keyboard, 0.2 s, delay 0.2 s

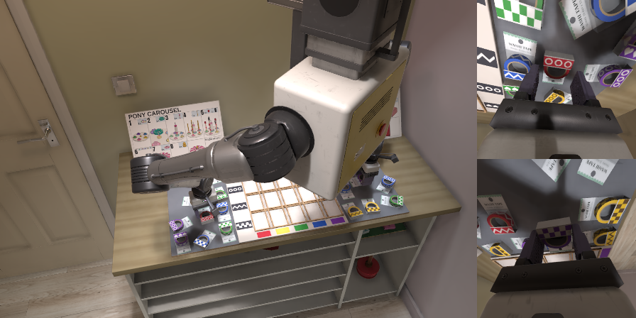R 444 1098 1053, 0 100 0, 19 0 -98, 50. L -179 1127 931, 0 100 0, -94 0 -33, 56. Base. Camera 1183, -3 68 73, 100 5 0

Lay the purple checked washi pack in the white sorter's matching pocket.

R> a27 s22 e18 x1
